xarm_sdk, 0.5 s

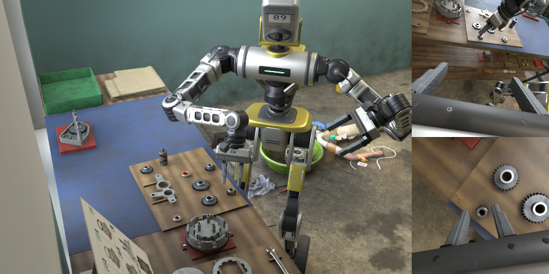R 505 -59 916, 35 2 -94, 5 -100 0, 40. L 397 256 1070, 24 -78 -57, -91 -39 16, 110. Base. Camera 1705 242 1864, -81 -26 -53, -30 95 -2
right.set_servo_cartesian([505.0, -59.1, 916.0, 179.8, -20.4, 3.1])
right.set_gripper_position(306)
left.set_servo_cartesian([397.1, 256.2, 1070.4, 164.3, -53.5, -53.8])
left.set_gripper_position(850)
base.move(0.0, 0.0, 0.0)

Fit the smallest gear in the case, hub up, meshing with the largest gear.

right.set_servo_cartesian([504.7, -59.3, 887.4, 179.8, -20.4, 2.1])
